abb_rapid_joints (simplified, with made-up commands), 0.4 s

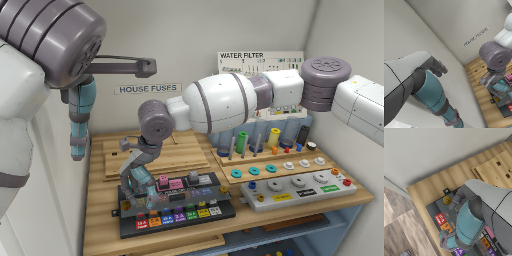R joints 120 7 -103 87 93 -66 61, 633 233 86, -51 -5 -86, 79 36 -49, 38, tips 22 17 145, 22 96 146, 9 54 93. L joints 78 72 -14 134 68 -95 38, 575 359 409, 25 9 -96, -97 9 -24, 119, tips 22 14 152, 30 -130 154, 6 -130 154. Torso joints 454. Base. Camera 132 362 650, 75 -41 -52, -44 -90 7
T_ROB_R: MoveAbsJ [120.1,6.9,-103.5,87.5,92.7,-66.5,60.9], v10, fine, tool0;
T_ROB_R: g_MoveTo 37.7;
T_ROB_R: Set_thumb [21.8,17.0,144.9];
T_ROB_R: Set_index [22.3,95.7,146.5];
T_ROB_R: Set_middle [8.8,54.5,92.6];
T_ROB_L: MoveAbsJ [78.2,71.7,-13.7,133.9,67.7,-94.6,38.2], v10, fine, tool0;
T_ROB_L: g_MoveTo 119.0;
T_ROB_L: Set_thumb [21.5,13.7,151.9];
T_ROB_L: Set_index [29.9,-129.7,153.6];
T_ROB_L: Set_middle [5.8,-130.2,154.5];
Set_torso [454.0];
Set_base [0.0,0.0,0.0];

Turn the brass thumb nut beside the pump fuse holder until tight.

T_ROB_R: MoveAbsJ [120.1,2.5,-103.4,85.7,92.9,-66.6,63.3], v150, fine, tool0;
T_ROB_R: g_MoveTo 39.2;
T_ROB_R: Set_thumb [21.7,16.9,144.9];
T_ROB_R: Set_index [21.8,98.3,146.5];
T_ROB_L: MoveAbsJ [77.7,72.1,-13.4,133.6,67.8,-94.1,37.9], v10, fine, tool0;
Set_base [0.0,-0.1,0.0];
